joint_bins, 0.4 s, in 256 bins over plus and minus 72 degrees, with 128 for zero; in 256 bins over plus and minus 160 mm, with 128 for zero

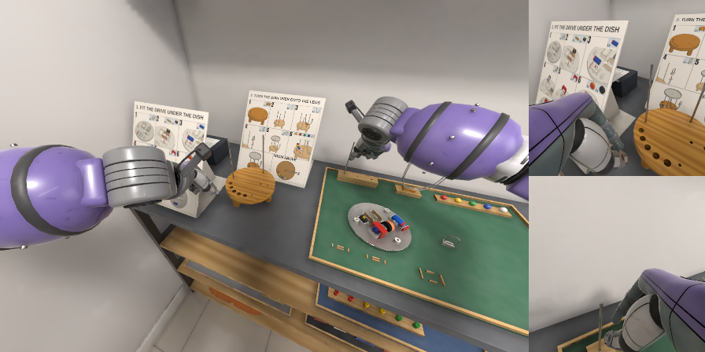R joints 114 48 -84 89 44 -82 117, 671 -299 117, 39 17 -91, 41 -91 0, 4, tips 15 33 125, 16 61 125, 6 43 74, -10 40 66. L joints 109 56 -82 133 40 -83 121, 512 129 118, 27 -42 -87, -84 -55 0, 0, tips 15 -38 124, 16 -55 125, 6 -43 74, -10 -40 66. Torso joints 386. Base. Head 0 39. Camera 186 0 426, 78 0 -63, 0 -100 0

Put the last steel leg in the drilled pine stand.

126 124 128 122 127 130 127 11 128 128 128 128 128 128 128 128 128 128 128 128 128 128 128 128 128 128 128 0 128 128 128 128 128 128 128 128 128 128 128 128 128 128 128 128 128 128
